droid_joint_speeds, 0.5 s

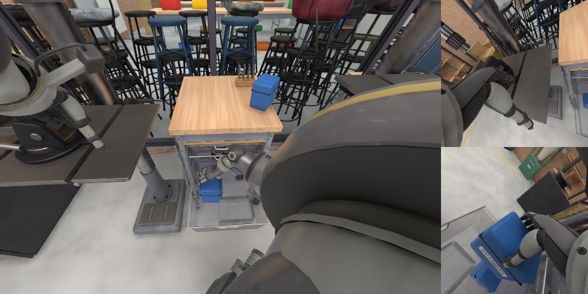R joints 11 29 6 105 57 -68 -60, 499 -287 657, 6 -6 -100, 57 82 -2, 81, tips 6 3 105, 18 110 90, 2 103 100, -13 99 97, -26 105 71. L joints 127 22 -83 118 66 -93 94, 573 -50 1074, 4 -9 -100, -100 6 -4, 81, tips 13 10 103, 18 -89 104, 3 -90 105, -11 -90 102, -24 -88 86. Torso joints 165. Head -48 47. Camera 249 -59 1258, 46 -50 -73, -74 -67 0

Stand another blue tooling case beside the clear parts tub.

[0.04, -0.27, -0.23, -0.42, -0.18, 0.38, -0.25, 0.06, 0.000, 0.000, 0.000, 0.000, 0.000, 0.000, 0.000, 0.000, 0.000, 0.000, 0.000, 0.000, 0.000, 0.000, 0.000, 0.00, 0.00, 0.00, 0.00, 0.00, 0.00, 0.00, 0.00, 0.000, 0.000, 0.000, 0.000, 0.000, 0.000, 0.000, 0.000, 0.000, 0.000, 0.000, 0.000, 0.000, 0.000, 0.000, -0.001, 0.00, 0.00]
